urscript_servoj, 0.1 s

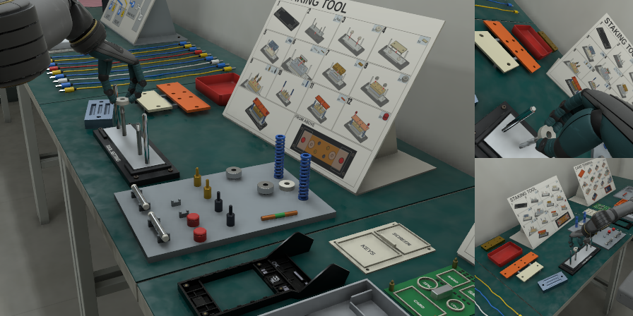R joints 58 83 95 135 -118 81 80, 435 106 99, 0 1 -100, 100 0 0, 18, tips 13 23 105, 17 53 105, 3 54 106. Torso joints 532. Base. Camera 176 -867 434, 41 81 -42, 89 -45 1
servoj([1.0203, 1.4558, 1.6635, 2.3519, -2.0582, 1.4150, 1.3987])
rq_move(198)
set_thumb([0.013, 0.023, 0.105])
set_index([0.017, 0.053, 0.105])
set_middle([0.003, 0.054, 0.106])
set_torso([0.532])
set_base([0.000, 0.000, 0.0000])

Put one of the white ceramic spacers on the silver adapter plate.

servoj([1.0162, 1.4553, 1.6523, 2.3542, -2.0672, 1.4149, 1.4054])
rq_move(247)
set_thumb([0.012, 0.031, 0.103])
set_index([0.017, 0.048, 0.104])
set_middle([0.004, 0.050, 0.104])
